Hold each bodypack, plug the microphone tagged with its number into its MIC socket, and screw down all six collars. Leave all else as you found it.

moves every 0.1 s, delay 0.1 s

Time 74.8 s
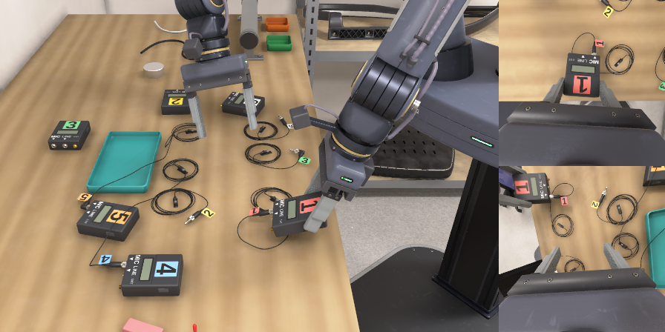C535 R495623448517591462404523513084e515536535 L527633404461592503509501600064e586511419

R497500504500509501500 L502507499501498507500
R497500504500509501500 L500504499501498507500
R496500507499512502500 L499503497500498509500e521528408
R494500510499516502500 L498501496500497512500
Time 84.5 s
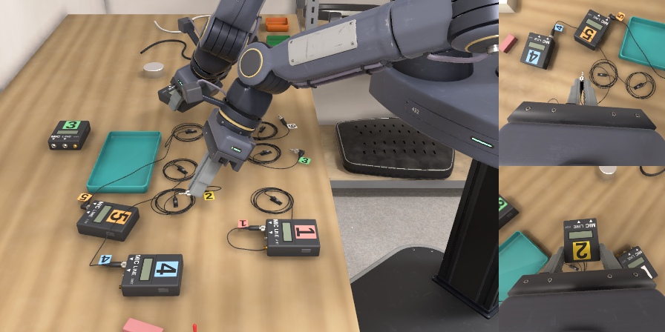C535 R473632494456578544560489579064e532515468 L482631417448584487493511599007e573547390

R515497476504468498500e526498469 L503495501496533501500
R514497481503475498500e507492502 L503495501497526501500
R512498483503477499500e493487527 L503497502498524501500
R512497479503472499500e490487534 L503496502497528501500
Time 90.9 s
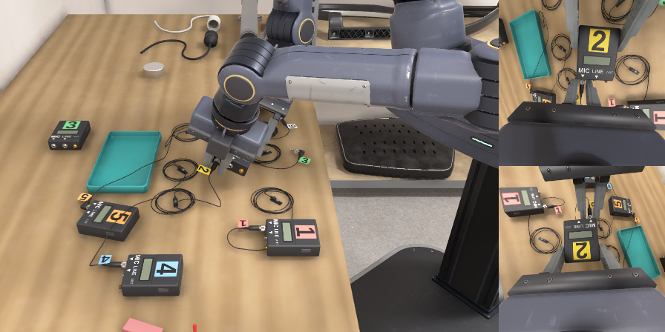C535 R499627443459574447409466523064e529508492 L489627427475591533590534474015e577565379

L498499501501499499500
L495502503501498499500
R501499500 L491520509500499499500
L490537514
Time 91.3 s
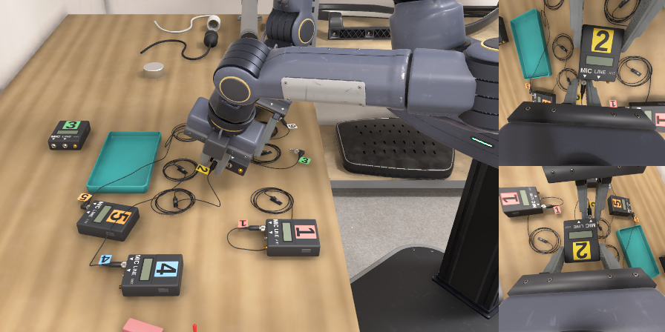C535 R499627443459574447409466524064e529508491 L487630429476591533591533476016e575567382

L499532510
L510510500
L516481490
L515461486
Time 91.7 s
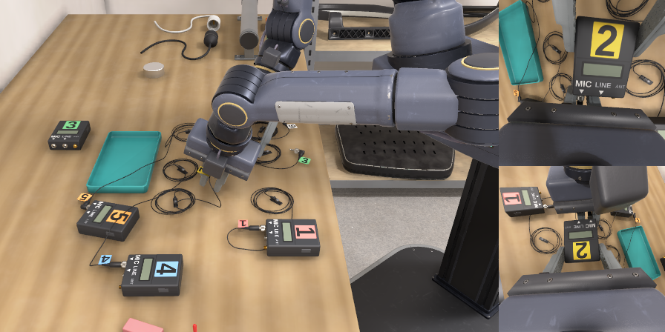C535 R500627442460574446408467521064e529508492 L489636430476591533591533476016e575570381

L505466491
L493487500
L486516510
L488536515
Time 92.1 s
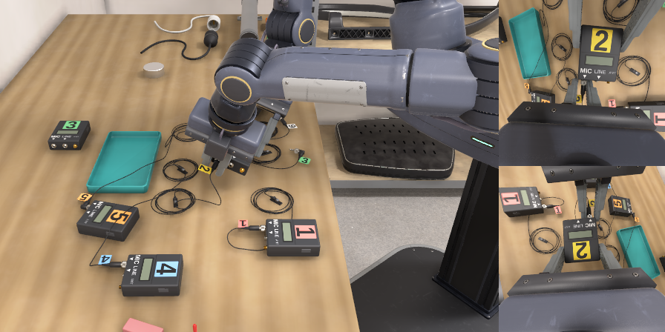C535 R499627443459574447409466524064e529508492 L488629428476591533591533476016e576565380

L499532510
L510512502
L515482491
L514461486
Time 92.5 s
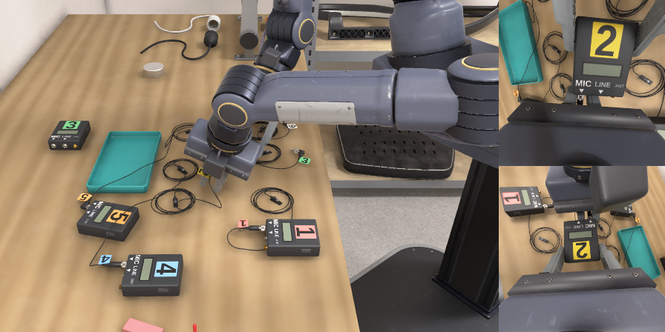C535 R500627442460574446408466522064e529508492 L489636430476591533591533476016e575570382

L505466491
L494487499
L487516509
L488536515
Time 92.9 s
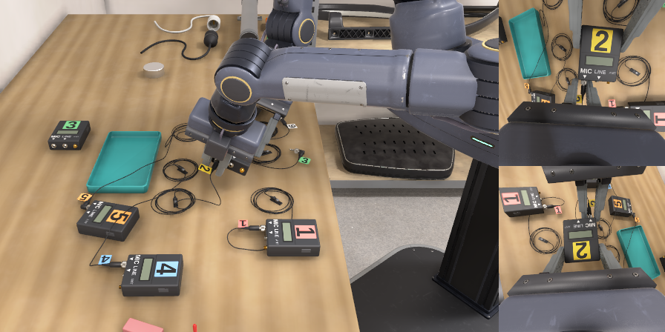C535 R499628443459574447409466524064e529508492 L488629428476591533591533476016e576565380

L499532510
L509513501
L515483492
L514465487
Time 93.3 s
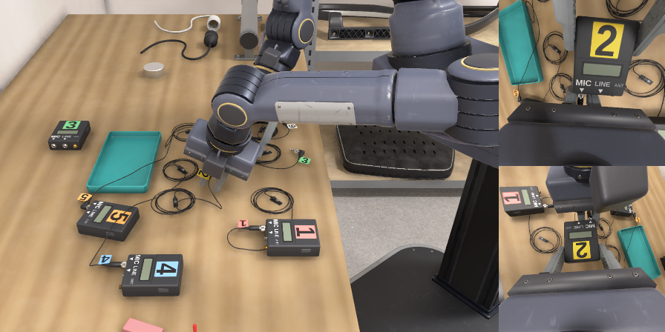C535 R500627442460574446408467522064e529508492 L489636430476591533591533476016e575570382

L507469491
L500484497
hold
L500497500
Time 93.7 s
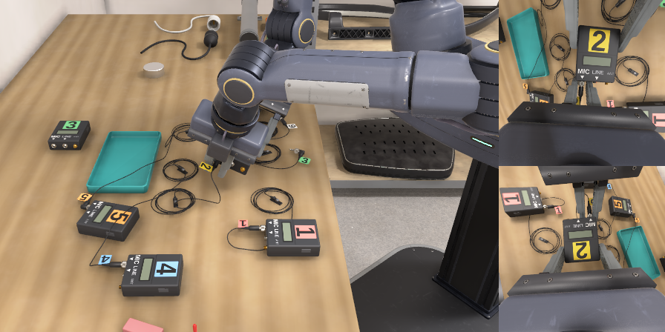C535 R499628443459574447409466523064e529508492 L490628428476591533591533476015e576565379

hold
hold
L502497498499499497500
L503495498499499494485
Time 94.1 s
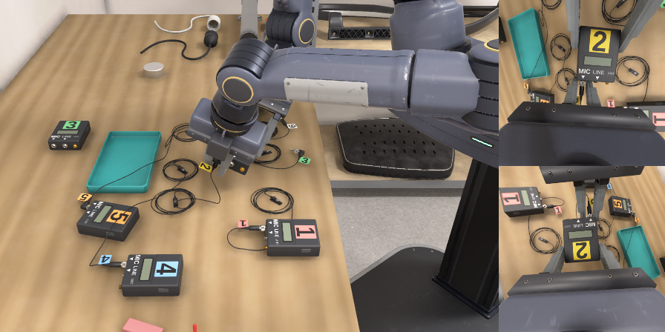C535 R499628443459574447409466523064e529508491 L490628428476591533592532476015e576565380

L502495499
hold
hold
hold
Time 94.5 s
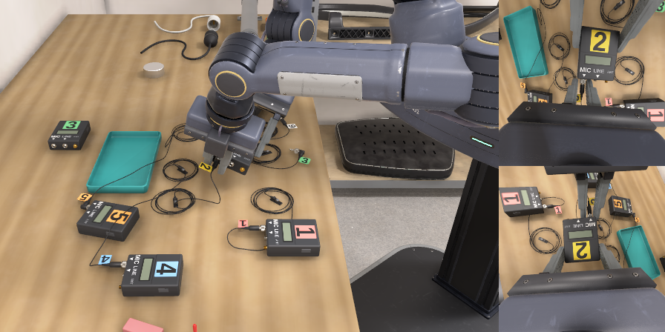C535 R499628443459574447409466523064e529508491 L490627427481593532593528476010e575564382

L502499500500499500500
L501499500500499501500
L500499500501500508500
L500499500503501515500
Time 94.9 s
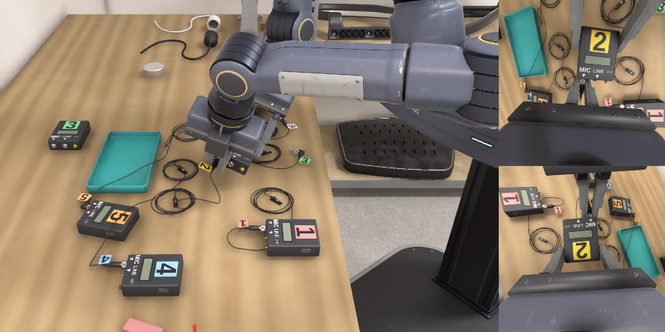C535 R499628443459574447409466523064e529508491 L490627427476592532592532477010e576564380

L500498499505502518500
L500498500505502518500
L500498500504501517500
L500498501503501515500
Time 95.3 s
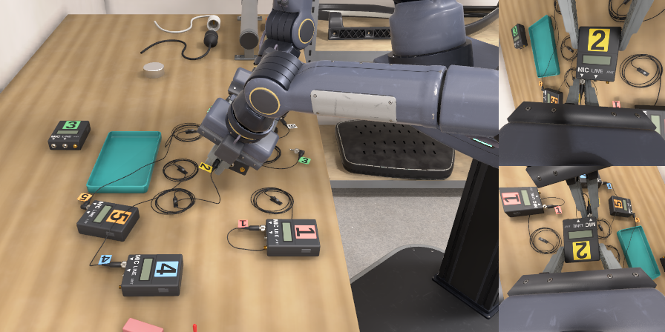C535 R499628443460574447409466523064e529508492 L489626427455580538580556478010e584567368

L500498501502501510500
L501499500501500504510
L501499500501500501500
hold
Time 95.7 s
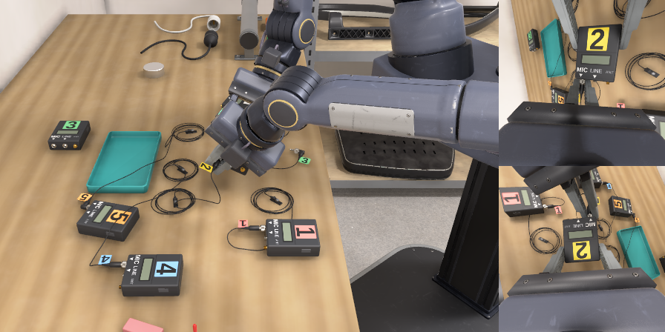C535 R499628443459574447409466523064e529508491 L489626427448576540575563479010e587568366

hold
hold
hold
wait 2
L506492495
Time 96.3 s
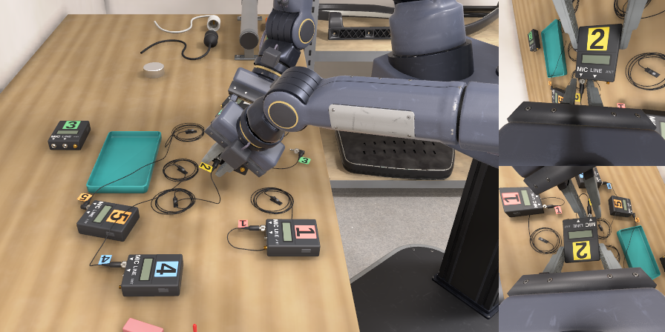C535 R499628443459574447409466523064e529508492 L489626427448575540575563479020e587569366

R501498502 L512484490500498500500
R502498512501502499500 L517483493501489498500
R501496524503505496500e507492511 L519488501502479495497
R494492534506512491500e516484517 L517495510502473494500
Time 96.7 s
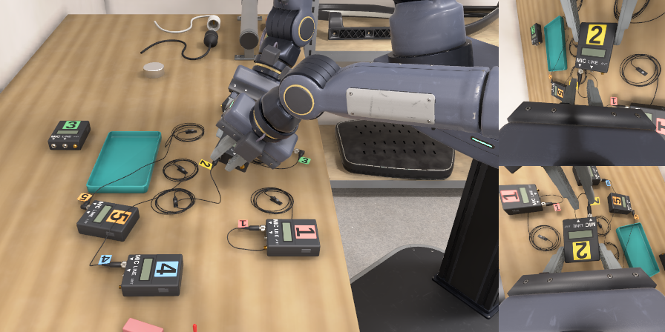C535 R499627448460577450409468525064e530506494 L495620425445576533579561492020e591558363

R486487539510519486500 L515501514502471493500e490474516
R481484544511524482500 L514503516503469493500e486486519
R478484550510529482500 L515504517504466493500e482489524
R475488556507533484500 L517504519505464493500e480493527
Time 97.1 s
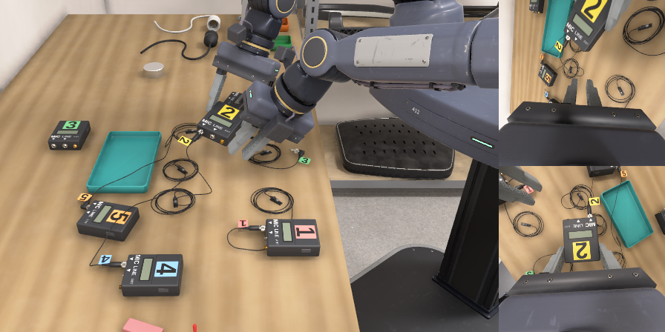C535 R491622467467591475416484553064e540498502 L501621432443581510579552532017e585549371

R474495556502534488500e500500501 L517505520507463494500
R472503556498534494500 L517505520508463496500
R471511554496534500500 L518504521508463497500
R470518553494533507500 L519504521508463497500
